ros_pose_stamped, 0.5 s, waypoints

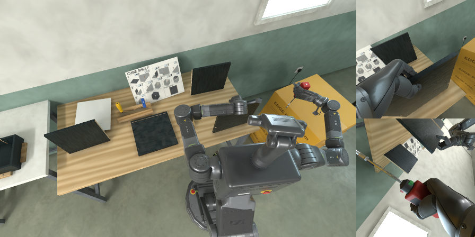R 513 -514 1089, 100 0 -1, 0 100 -3, 0, tips 16 33 121, 21 54 124, 5 41 117, -12 48 120, -27 97 106. L 429 -123 1040, 6 -35 -94, -100 -5 -4, 8, tips 16 -34 124, 21 -58 126, 3 -56 125, -12 -54 122, -27 -52 109. Base. Camera -203 323 2033, 51 -4 -86, -11 -99 -2
right_pose: {position: {x: 0.5130, y: -0.5140, z: 1.0888}, orientation: {x: -0.009, y: 0.710, z: -0.011, w: 0.704}}
right_gripper: {position: 0.0000}
right_thumb: {thumb_x: 0.0156, thumb_y: 0.0334, thumb_z: 0.1210}
right_index: {index_x: 0.0213, index_y: 0.0538, index_z: 0.1239}
right_middle: {middle_x: 0.0050, middle_y: 0.0411, middle_z: 0.1167}
right_ring: {ring_x: -0.0116, ring_y: 0.0484, ring_z: 0.1197}
right_little: {little_x: -0.0274, little_y: 0.0968, little_z: 0.1061}
left_pose: {position: {x: 0.4289, y: -0.1233, z: 1.0401}, orientation: {x: 0.710, y: -0.681, z: 0.142, w: 0.107}}
left_gripper: {position: 0.0082}
left_thumb: {thumb_x: 0.0156, thumb_y: -0.0340, thumb_z: 0.1237}
left_index: {index_x: 0.0205, index_y: -0.0583, index_z: 0.1256}
left_middle: {middle_x: 0.0030, middle_y: -0.0561, middle_z: 0.1246}
left_ring: {ring_x: -0.0123, ring_y: -0.0535, ring_z: 0.1216}
left_little: {little_x: -0.0269, little_y: -0.0520, little_z: 0.1087}
base: {forward: 0.0000, left: 0.0000, turn_left: 0.000}

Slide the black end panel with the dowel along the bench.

right_pose: {position: {x: 0.5127, y: -0.5137, z: 1.0898}, orientation: {x: -0.009, y: 0.712, z: -0.011, w: 0.702}}
right_thumb: {thumb_x: 0.0186, thumb_y: 0.0644, thumb_z: 0.1080}
right_index: {index_x: 0.0188, index_y: 0.0315, index_z: 0.1136}
right_middle: {middle_x: 0.0050, middle_y: 0.0395, middle_z: 0.1155}
right_ring: {ring_x: -0.0111, ring_y: 0.0450, ring_z: 0.1184}
right_little: {little_x: -0.0281, little_y: 0.1019, little_z: 0.1039}
left_pose: {position: {x: 0.4283, y: -0.1243, z: 1.0290}, orientation: {x: 0.709, y: -0.682, z: 0.147, w: 0.104}}
left_gripper: {position: 0.0000}
left_thumb: {thumb_x: 0.0171, thumb_y: -0.0769, thumb_z: 0.0987}
left_index: {index_x: 0.0190, index_y: -0.0305, index_z: 0.1107}
left_middle: {middle_x: 0.0051, middle_y: -0.0446, middle_z: 0.1185}
left_ring: {ring_x: -0.0114, ring_y: -0.0458, ring_z: 0.1180}
left_little: {little_x: -0.0266, little_y: -0.0516, little_z: 0.1086}
base: {forward: 0.0000, left: 0.0002, turn_left: 0.000}
